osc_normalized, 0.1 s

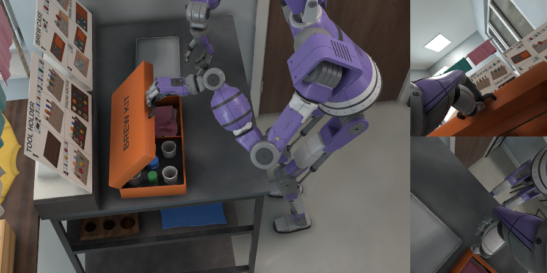R 429 -156 942, 58 19 -79, -80 -1 -60, 21, tips 15 29 124, 21 65 126, 4 64 125, -12 65 122. L 582 95 1049, 63 0 -78, -78 0 -63, 0, tips 17 -41 123, 21 -52 125, 4 -50 125, -12 -55 121. Base. Camera 529 1314 2507, -6 -58 -81, -99 12 -2

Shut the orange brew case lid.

[0.000, 0.000, 0.000, 0.000, 0.000, 0.000, 0.56, 0.000, 0.000, 0.000, 0.000, 0.000, 0.000, 0.000, 0.000, 0.000, 0.000, 0.000, 0.000, -0.054, -0.003, -0.044, -0.003, 0.010, 0.004, 1.00, 0.000, 0.000, 0.000, 0.000, 0.000, 0.000, 0.000, 0.000, 0.000, 0.000, 0.000, 0.000, 0.000, 0.000, 0.000]
